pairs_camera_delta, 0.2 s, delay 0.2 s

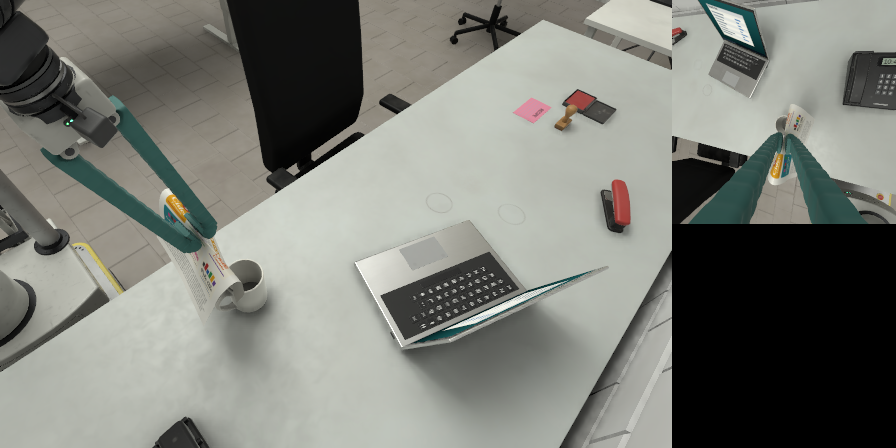R -235 10 641, 14 45 88, -68 69 -24, 6. Camera 1535, 4 -61 -79

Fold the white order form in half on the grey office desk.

position x=+79 y=-53 z=+42 rotation rx=+5.6 ry=+4.5 rz=-2.8 grip=+2
